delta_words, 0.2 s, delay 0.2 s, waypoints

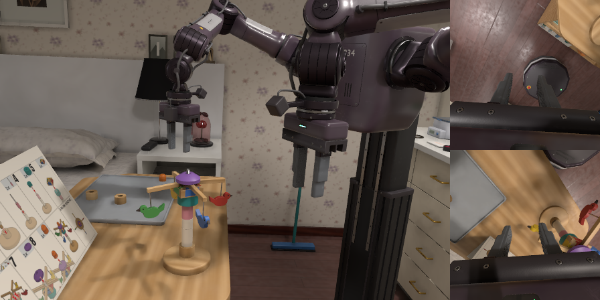R -118 250 980, 1 100 -1, 82 -1 -57, 44. L 155 213 597, 0 100 0, -47 0 88, 40. Base. Camera 520, 1 25 97, 100 -4 0

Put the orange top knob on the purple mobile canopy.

R left 25 down 28 away 91 ccw 7 L right 0 tipaway 0 B500500500
